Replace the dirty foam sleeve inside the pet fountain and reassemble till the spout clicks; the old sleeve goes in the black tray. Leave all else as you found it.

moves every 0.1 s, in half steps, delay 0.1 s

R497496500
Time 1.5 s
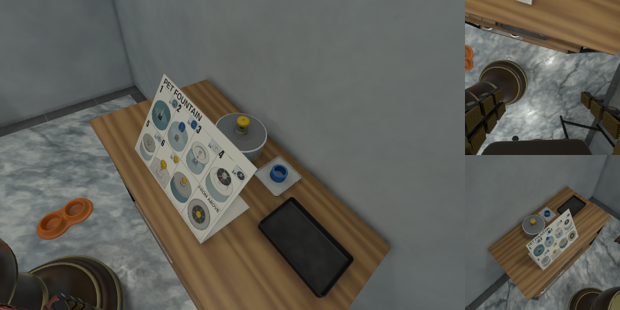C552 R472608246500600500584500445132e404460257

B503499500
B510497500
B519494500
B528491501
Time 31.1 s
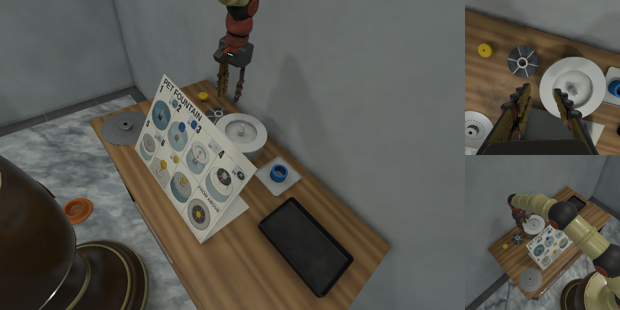C552 R519617408500600501584500446044e447496349

R555530423
R537546448
R517546473
R502526493
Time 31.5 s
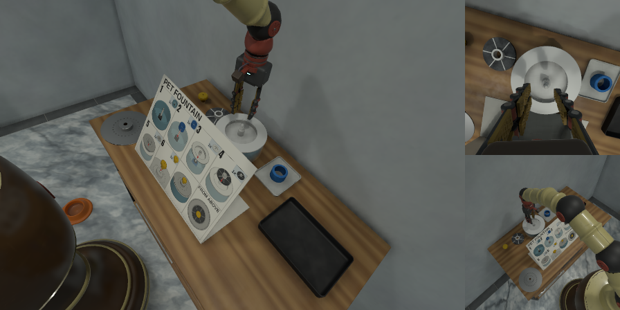C552 R527625397499600501584501445044e453501345

R497506497499500498500
hold
hold
R499516498
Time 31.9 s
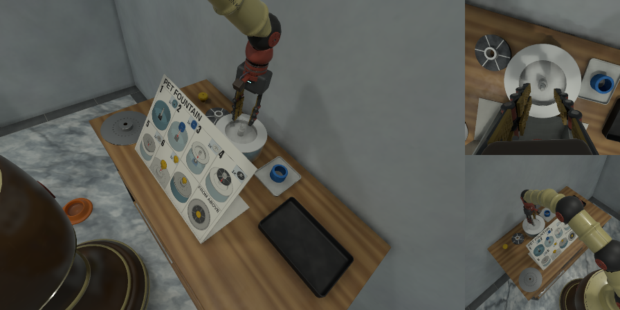C552 R528627397500600500584500446044e454502345

R502538499
R499554498
R497554500500500500460
R496550498502500499460
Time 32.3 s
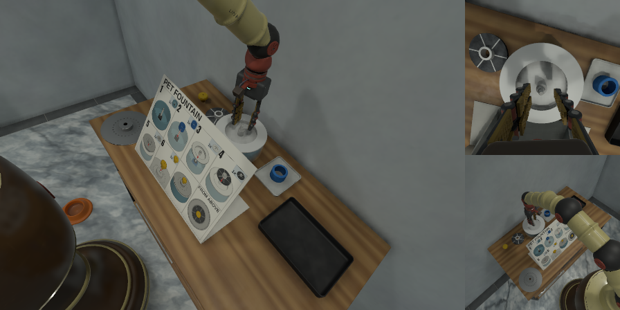C552 R528637397499600499584500445044e456509346

R496540498502500499460
R496520498
R497504500499500498460
Re505506509
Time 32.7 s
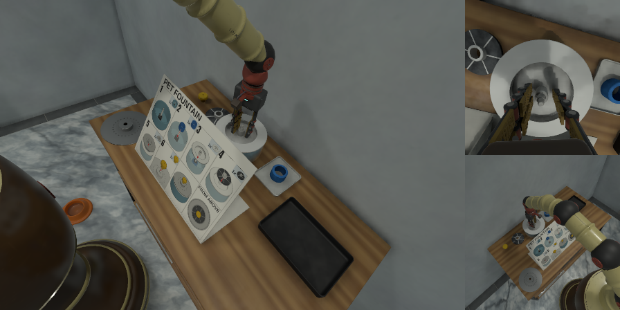C552 R528643396500600500584500445026e457513347

hold
hold
hold
hold
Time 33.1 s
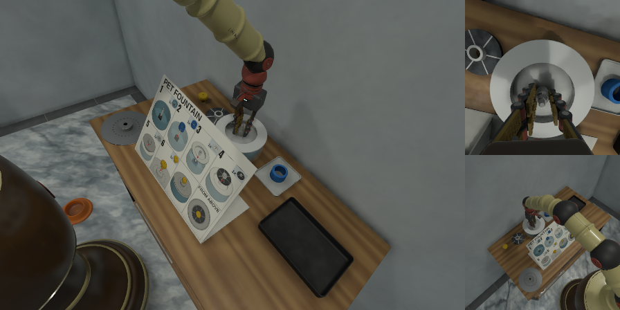C552 R528643397500600499584500446023e457512347

R497468497
R497438497
R499410498
R497402503500500500500
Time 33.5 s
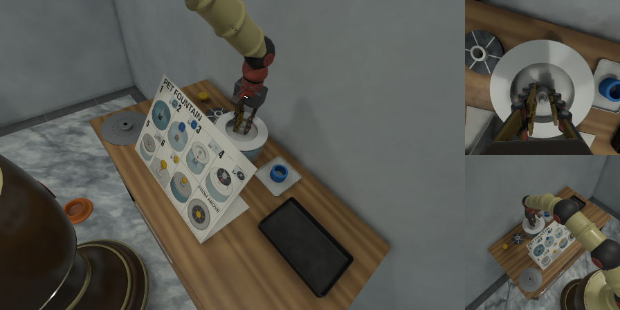C552 R528636397500600500584500445022e455505346

R486398524
R475404552
R456422576
R440440587
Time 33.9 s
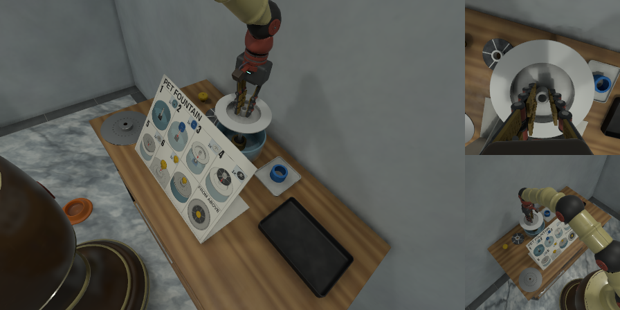C552 R525617403500600500584500445022e449497348

R425458588
R417468582
R411482574
R406492571
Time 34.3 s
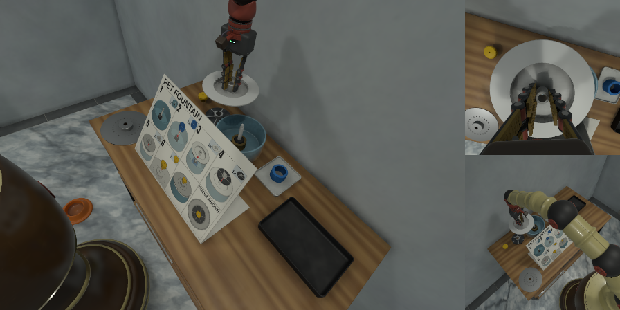C552 R510610421501600499584499445022e440494356

R400504565
R399510561
R396520553
R396526547
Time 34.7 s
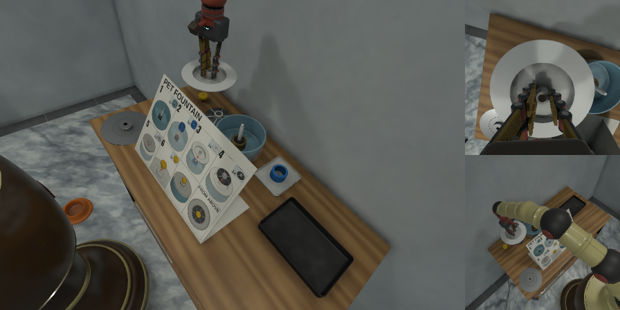C552 R490612435501600499584499445022e430492363

R397536539
R399546532
R406560524
R413574515
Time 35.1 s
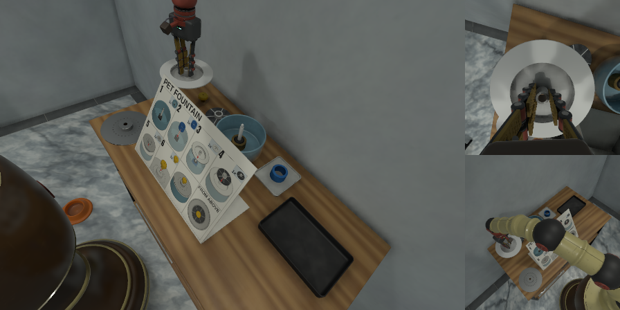C552 R469621443501600499584499445022e421494369

R430588504
R450598493
R476604484
R499604477
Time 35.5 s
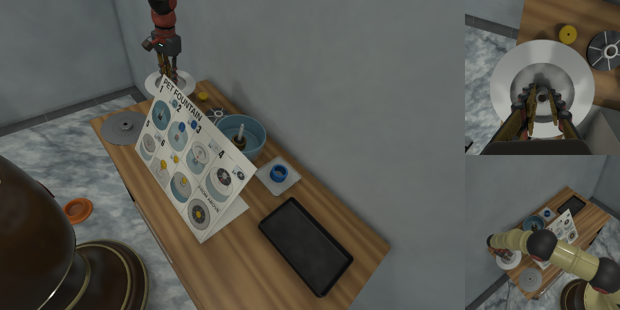C552 R456640445500600499584499446022e419503375

R513590481
R517570486
R511546491
R503526495
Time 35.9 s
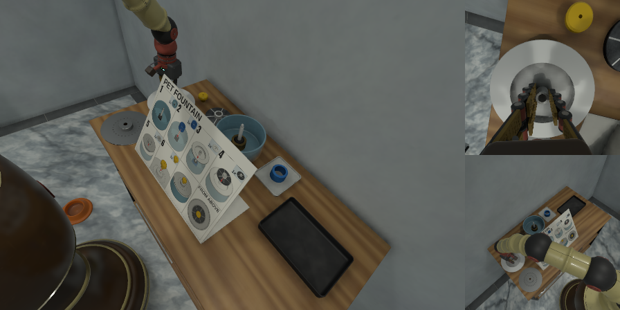C552 R458659442500600499584500445022e422514378

R500508497
hold
hold
R500500497500500500522
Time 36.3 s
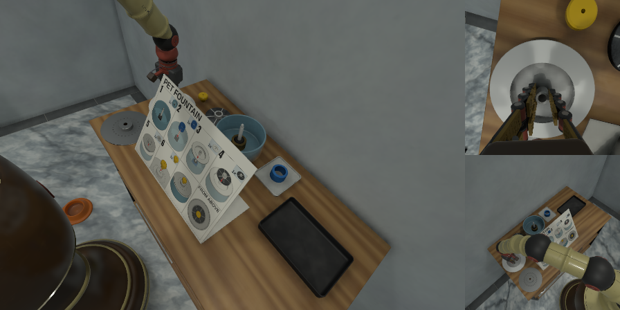C552 R458660442500600500584500445022e422515378

R500498497
hold
hold
R500496497
hold
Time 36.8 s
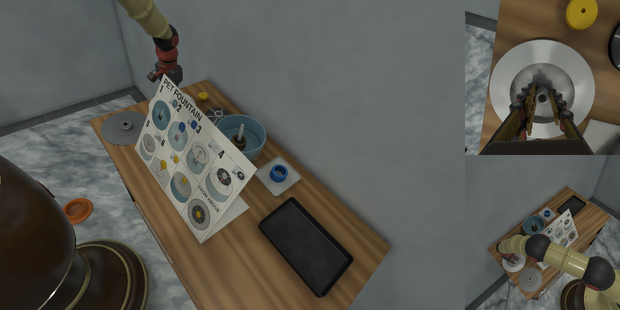C552 R458661442500600500584500445033e422515378

R500492497
R500490497
R500474497
R500454497500500500534
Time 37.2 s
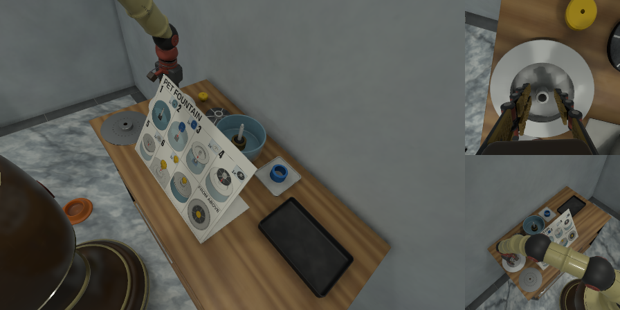C552 R458659442500600500584500445045e422513377

R505424496
R509402495
R525388492
R538388486
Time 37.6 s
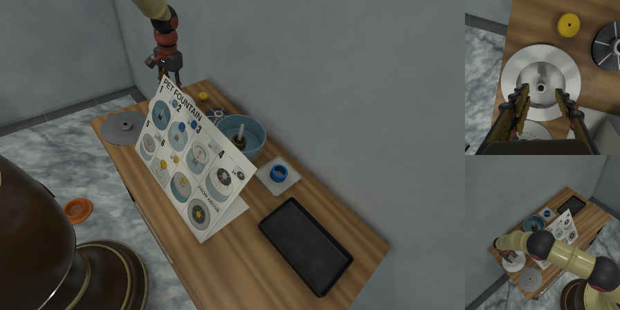C552 R461638441501600500584500446061e421501373

R559398477
R575410468
R586426459
R592436454
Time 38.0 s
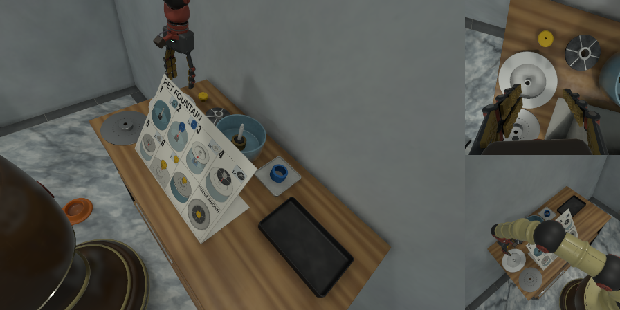C552 R474623436500600500584500446078e425492365

R594448445
R596454440
R594464435
R594470432
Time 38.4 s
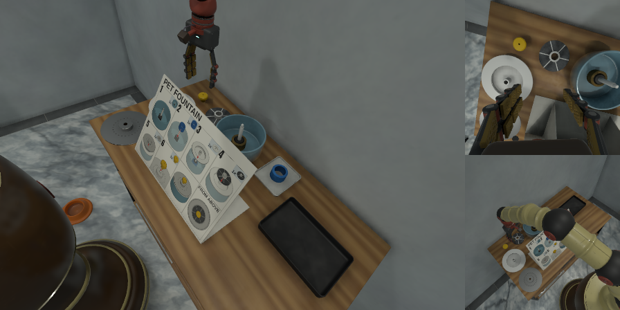C552 R496613422500600500584500446078e433489357

R593480427
R592490426
R588508424
R586522425
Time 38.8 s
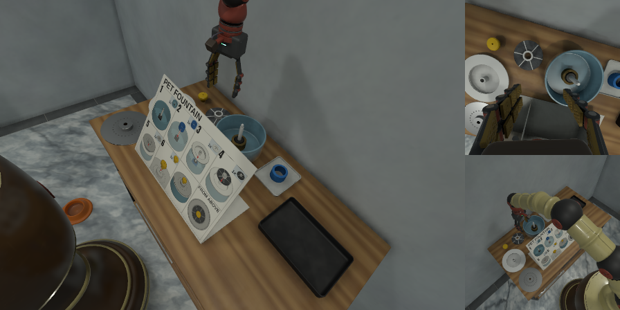C552 R515613407500600500584500446078e443491349

R579540432
R566556442
R542560463
R520550481
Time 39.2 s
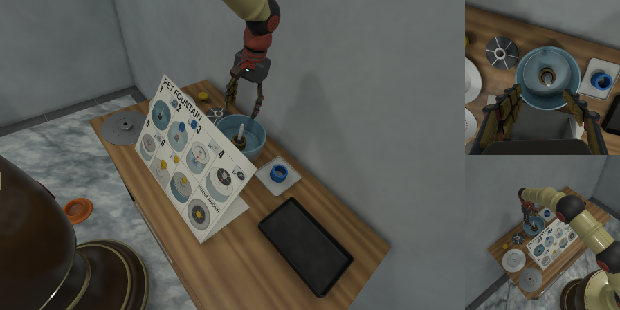C552 R528625397499600500584501446078e453500345

R503528495
hold
hold
hold
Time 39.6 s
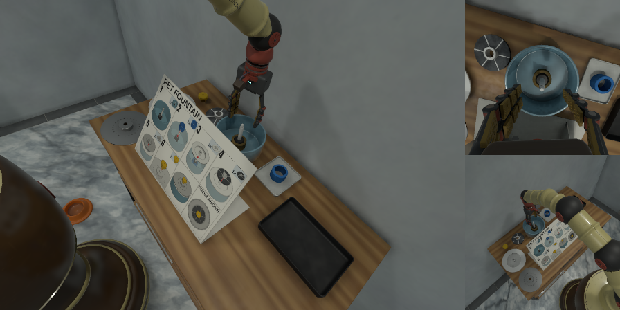C552 R528627397500600500584500446078e454502345

R499518498
R500540500
R497558500
R498560501
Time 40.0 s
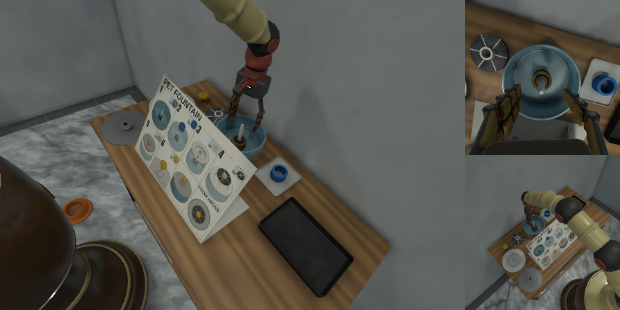C552 R528636397500600499584500445078e456507346

R497562500
R496562498
R495562497
R496560498502500499460
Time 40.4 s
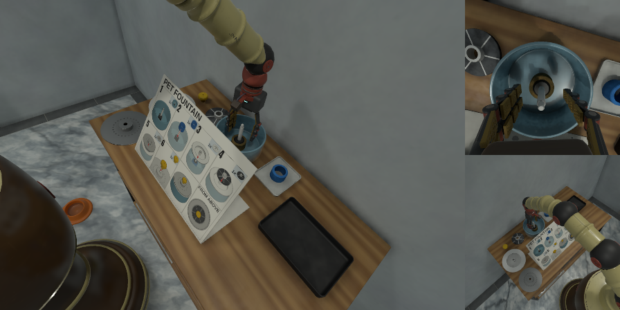C552 R528648397500600499584500445078e458516348

R497554500502500499460
R497544500502500499460
R497522500
R496504498500500500460
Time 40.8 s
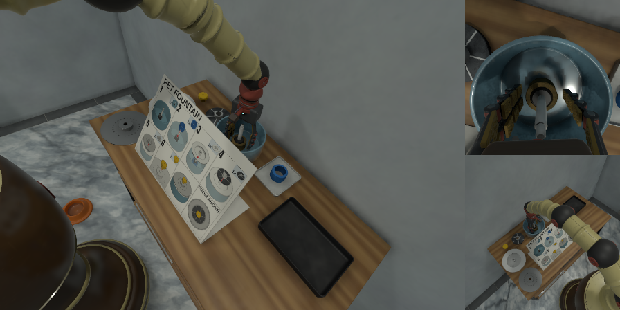C552 R528658397500600500584500445070e460523349

R499494498500500500460
R497494500500500500460
R499496498500500497460
R499496498500500497490
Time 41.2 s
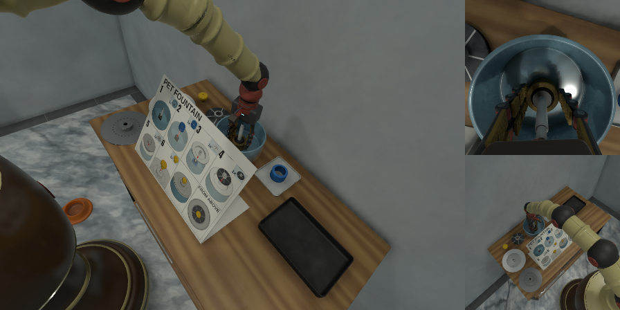C552 R528658397500600500584500445055e460523349

R499496498500500500490
R499496498500500500490
hold
R499496498
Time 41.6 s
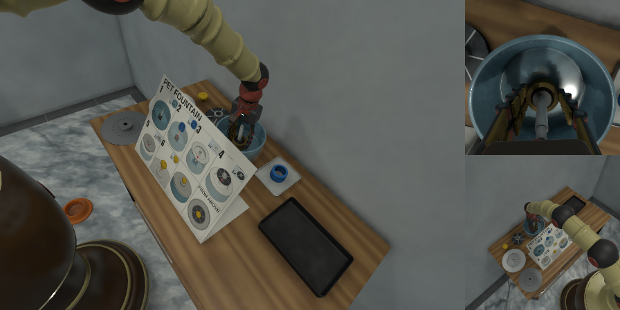C552 R528658397500600500584500445055e460523349

hold
hold
R499470498
R499440498
R500410500
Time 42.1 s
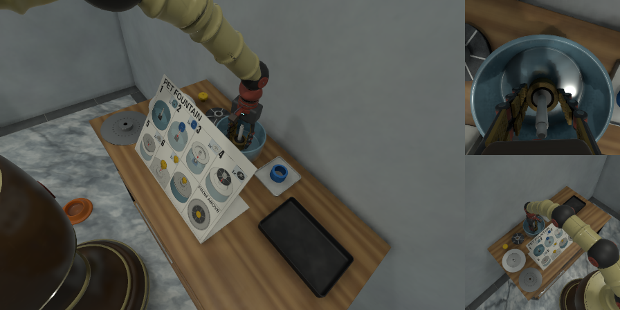C552 R528651397501600500584500445055e459519348

R497400500
R497398500
R496400498
R502398493
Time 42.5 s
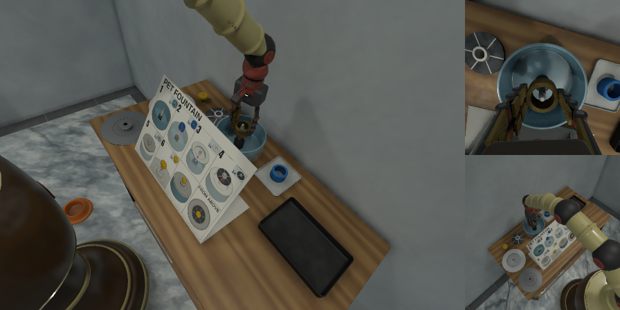C552 R528634397501600500584499445055e455506346

R506396482
R521410454
R535428426
R547454406
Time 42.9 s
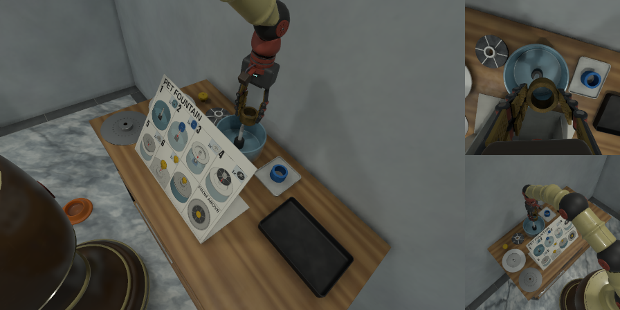C552 R532616388500600500584500445055e454495339

R553472398
R552496397
R552510400
R552520400
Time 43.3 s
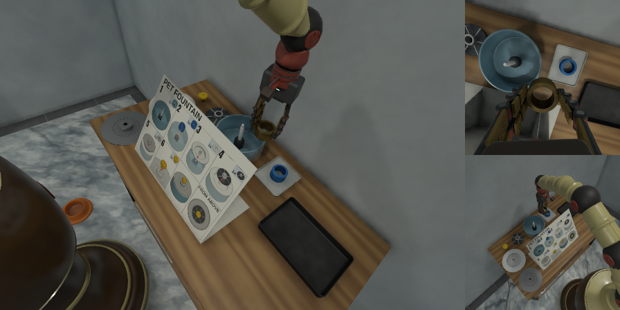C552 R545615365500600500584500445055e459495328

R552526400
R550530401
R551534402
R550538404
